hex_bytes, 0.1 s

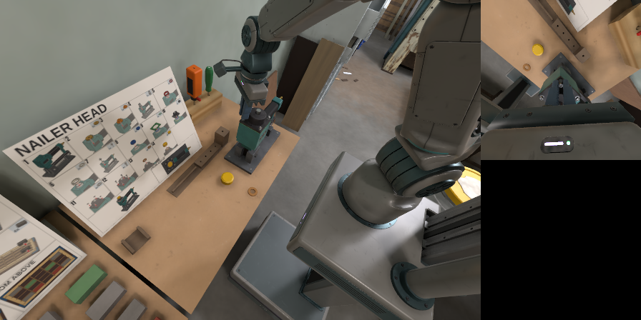R 80 429 495, 0 100 0, -35 0 94, 8. Base. Camera 650, 13 79 59, 99 -16 0

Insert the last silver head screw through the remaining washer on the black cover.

801801810800800800F1A800800800
